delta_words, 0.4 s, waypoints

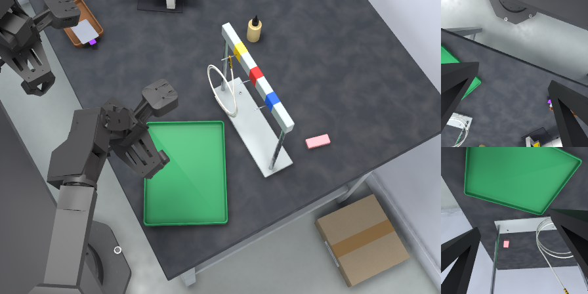R -93 882 345, 34 93 15, -59 9 80, 66. L -307 828 461, -1 100 -3, -58 1 81, 66. Camera 1105, 3 93 37, 100 -3 0

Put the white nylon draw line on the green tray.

R right 43 down 27 away 66 tipaway 9 ccw 4 tipright 22 L right 0
